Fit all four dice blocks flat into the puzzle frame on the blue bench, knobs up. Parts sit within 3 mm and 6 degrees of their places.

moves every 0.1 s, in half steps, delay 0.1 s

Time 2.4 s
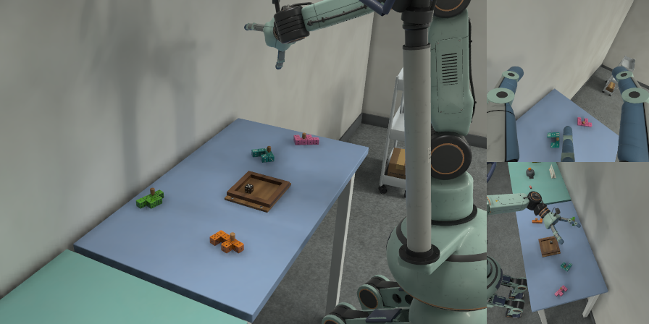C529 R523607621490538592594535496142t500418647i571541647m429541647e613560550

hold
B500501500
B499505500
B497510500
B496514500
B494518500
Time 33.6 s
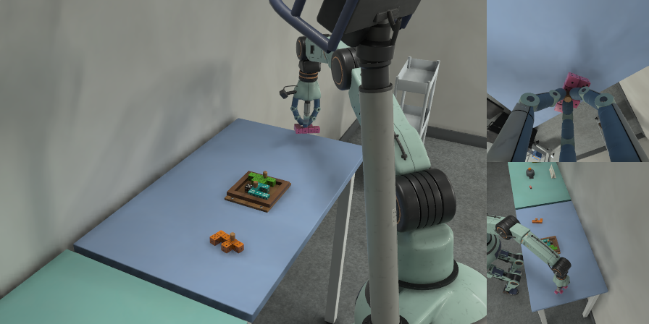C529 R553684644500600500506500600008t500488646i511506646m490506646e570607559

R482482449500482500500
R472480423500474500500
R463486405500468500500
R459488397500464500500
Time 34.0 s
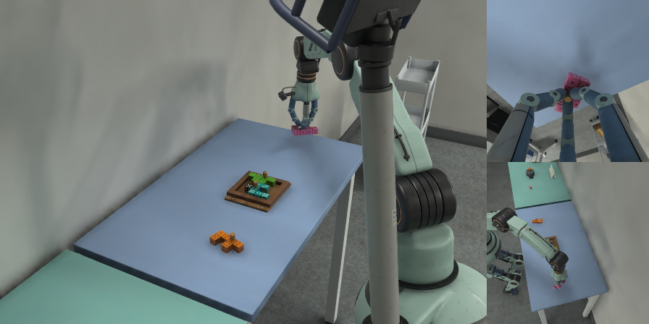C529 R550681634500600500494500600008t500488646i511506646m490506646e569596551

R460490395500462500500
R460494395500464500500
R460496395500464500500
R460498395498464501500
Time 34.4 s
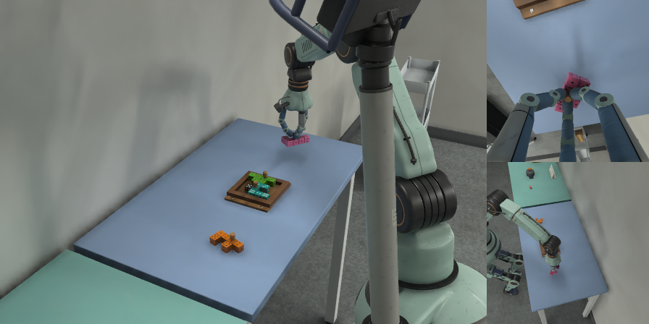C529 R541679611500600502467498594008t500488646i511506646m490506646e566580534

R461498397497464499500
R461498397499464498500
R460500395500464500500
R461502397500464500500
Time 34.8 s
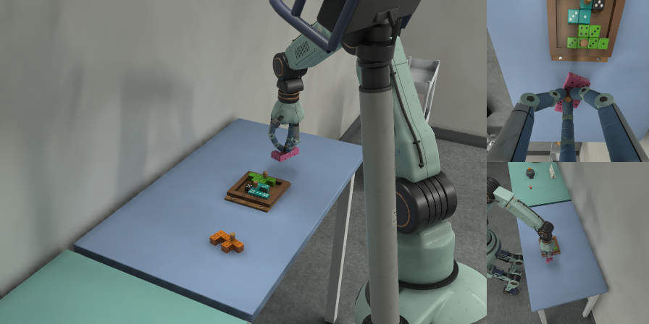C529 R532679588500600502442498581008t500488646i511506646m490506646e566571519

R463504400500466500500
R469510417498472501500
R477518438497478499500
R486528467498488501500
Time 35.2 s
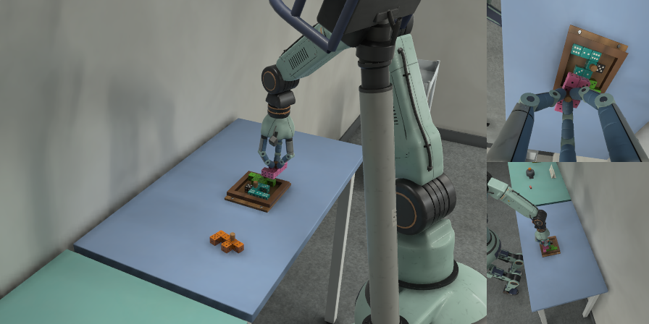C529 R524680566499600503423498564008t500488646i511506646m490506646e568566509

R495534489
R500522500
hold
R501500502
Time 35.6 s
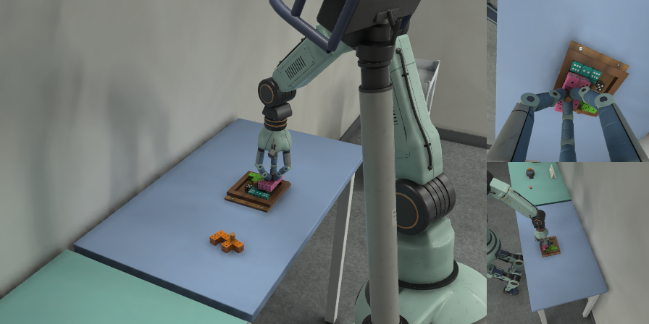C529 R522686562499600502420498560008t500488646i511506646m490506646e567567509

hold
R500500500
hold
R500502500
R500504500499500498500
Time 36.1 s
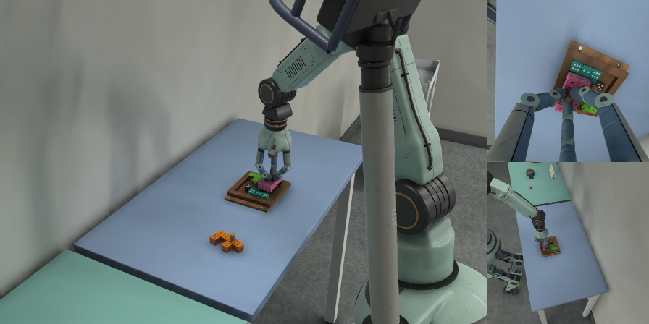C529 R522686562499600502420498560008t500488646i511506646m490506646e566567509

R500506500
R498508501
R498510501
R498510501
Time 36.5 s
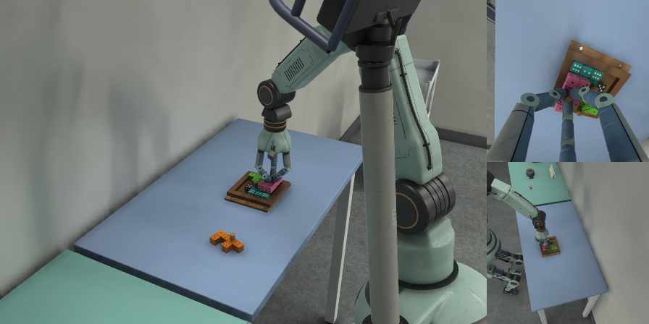C529 R522687562500600502420499560008t500488646i511506646m490506646e566568510

R498508501
R498508501
R500510500
R500512500
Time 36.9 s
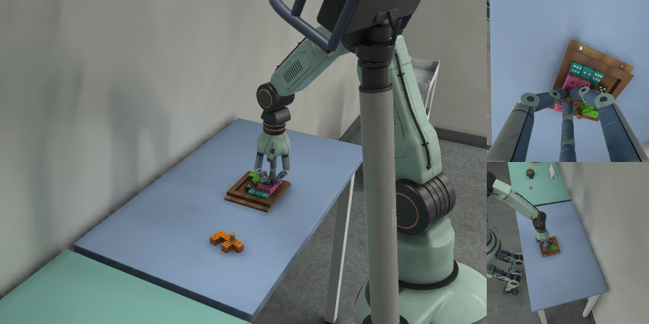C529 R522689562500600502420499560008t500488646i511506646m490506646e565569512

R500512500
R500510500
R500508500
hold
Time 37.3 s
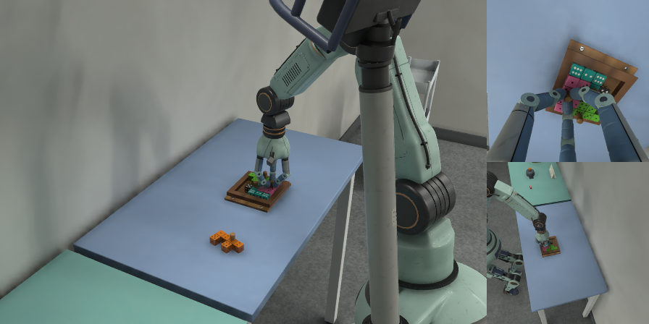C529 R522692562500600502420499560008t500488646i511506646m490506646e563569513

hold
Rt500507497i490495494m510494494
Rt500502499i496498498m504498498
Rt500499500i501501500m499501500
Rt500497500i503502500m497502500
Rt500496500i504502500m496502500
hold
Rm497502500
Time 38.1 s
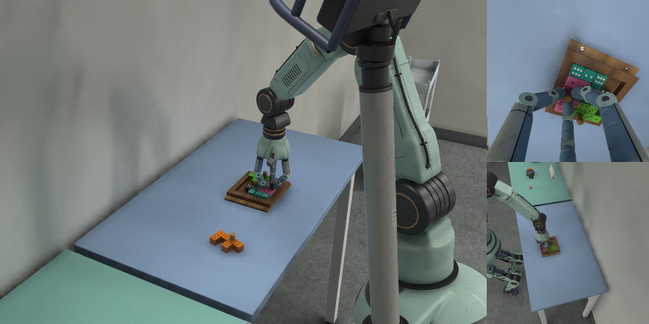C529 R522692562500600502420499560014t500485646i513507646m487507646e563570513

Rt500498500
Ri501501500
Rm499501500
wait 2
R502478499t500497500i502501500m498501500
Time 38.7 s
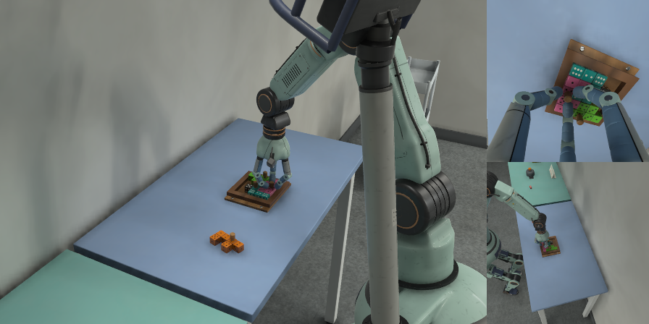C529 R522692562500600502420499560020t500482646i516509646m484509646e563570513

R499458494
R486456467501506506500
R470468434502514513500
R462478412503518516500
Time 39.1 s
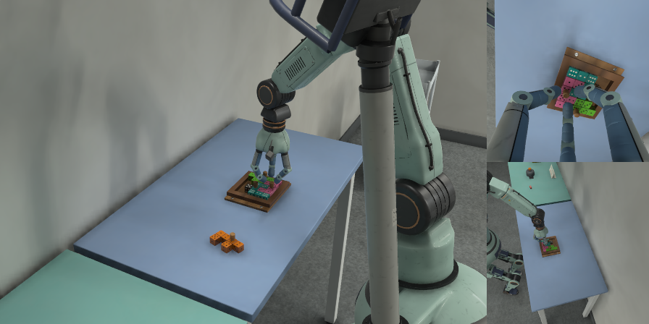C529 R520685557496600502422496563025t500479646i517510646m482510646e567567508

R457486403502518519500
R456492399499520521500
R457496397499520521500
R457500397499518521500
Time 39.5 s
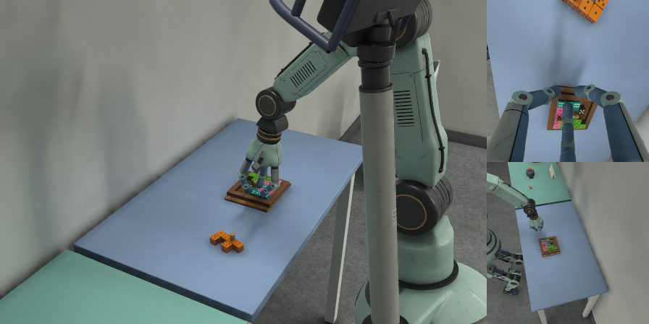C529 R510682536483598506434485573025t500479646i517510646m482510646e574562498

R455502397497518521500
R456506399497520521500
R460510408496518520500
R467512427497512517500
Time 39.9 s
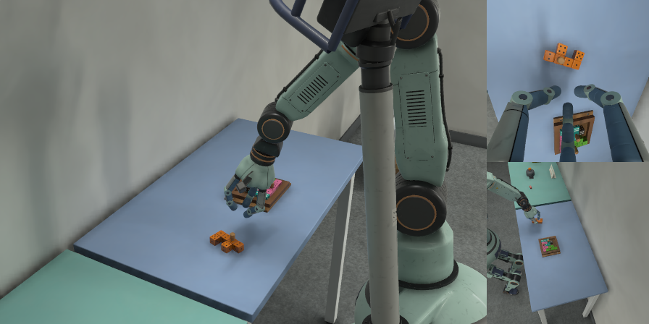C529 R500682514470595509448476582025t500479646i517510646m482510646e579561494

R478514451496508511500
R488510475496504506500
R496504491
hold
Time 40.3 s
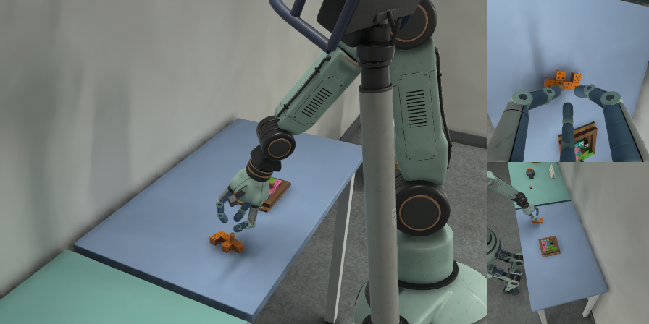C529 R496684505464593509454474585025t500479646i517510646m482510646e577561494

hold
R498508501499500494500
R498516501497500484500
R495522503492500470500
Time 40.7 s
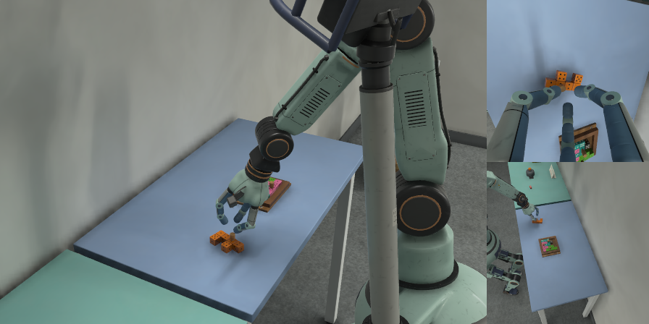C529 R496686505467594508453476585025t500479646i517510646m482510646e575561494

R494522501490500461500
R493524499490500461500
R493526499492500466500t500504500i497498500m504498500
R496522502495500480500
